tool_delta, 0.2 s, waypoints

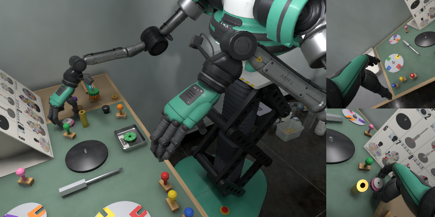R -392 608 747, 0 100 -1, -71 -1 -71, 53, tips 15 13 124, 24 81 125, 6 81 126, -10 40 66, -21 39 60. L 28 372 381, 0 100 0, 89 0 46, 96, tips 15 12 123, 21 -106 124, 4 -106 125, -12 -107 122, -28 -104 102. Base. Camera 640, -1 60 80, 100 2 0

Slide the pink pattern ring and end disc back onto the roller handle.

R500500516500500501501t500500500i500501501l500500501 L500500500500500500500 B500500500
